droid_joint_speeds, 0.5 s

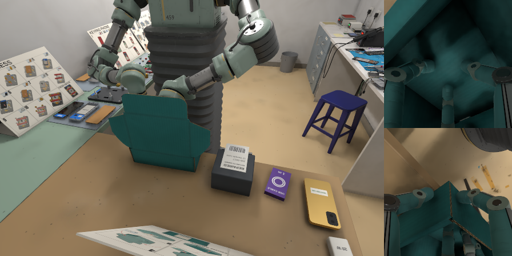R joints 39 21 -63 106 84 -117 -8, 415 -46 35, 6 13 -99, -41 91 9, 44, tips 0 -32 145, 19 12 145, -30 18 146. L joints 76 21 -114 90 95 -72 -91, 471 96 17, 0 0 -100, 99 -11 0, 42, tips 0 30 147, 25 -15 146, -25 -14 146. Torso joints 485. Base. Camera 984 329 555, -75 -26 -61, -29 95 -4

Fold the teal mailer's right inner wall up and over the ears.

[0.05, -0.02, -0.10, -0.02, 0.08, -0.14, 0.24, 0.90, 0.000, 0.021, -0.005, -0.021, -0.012, -0.007, 0.020, -0.013, -0.006, 0.00, 0.00, 0.00, 0.00, 0.00, 0.00, 0.00, 0.62, 0.000, 0.000, 0.000, 0.002, -0.001, 0.000, -0.004, -0.001, 0.001, 0.000, 0.000, 0.000, 0.000]
